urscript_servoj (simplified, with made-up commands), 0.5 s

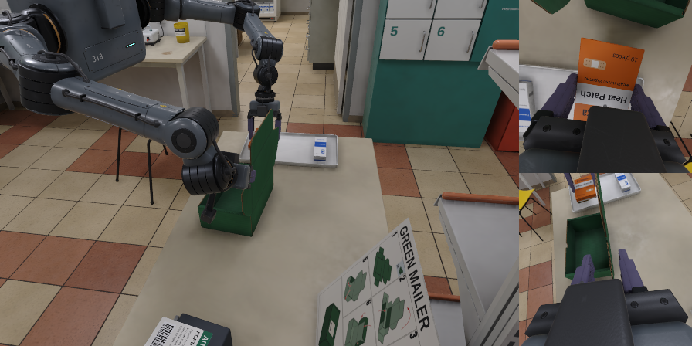R joints 88 31 -106 45 -64 65 16, 615 -200 244, -14 81 -57, 99 16 0, 40. L joints 73 47 -89 100 -67 -7 62, 485 189 115, 7 -25 -97, -98 -22 -1, 83. Torso joints 490. Base. Camera 963 -779 722, -38 72 -58, 90 44 -3
right: servoj([1.5431, 0.5390, -1.8514, 0.7938, -1.1167, 1.1386, 0.2747])
right: rq_move(146)
left: servoj([1.2799, 0.8175, -1.5463, 1.7399, -1.1763, -0.1177, 1.0808])
left: rq_move(31)
set_torso([0.490])
set_base([0.000, 0.000, 0.0000])

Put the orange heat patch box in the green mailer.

right: servoj([1.5430, 0.5399, -1.8508, 0.7946, -1.1171, 1.1377, 0.2747])
left: servoj([1.3040, 0.5079, -1.5536, 1.6329, -1.2169, -0.1565, 1.2261])
left: rq_move(41)
